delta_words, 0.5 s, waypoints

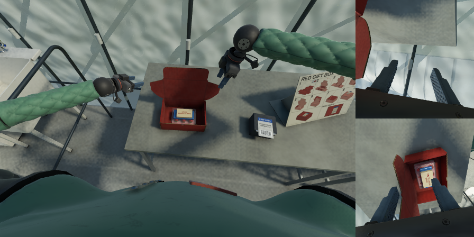R 199 541 515, -21 98 -1, -6 -2 -100, 59. L -225 649 613, 54 51 67, -78 1 62, 60. Base. Head 3 60. Camera 831, 0 87 50, 100 0 0

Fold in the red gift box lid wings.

R right 17 down 37 away 37 tipaway 0 close 6 L right 0 B500500500 E499500
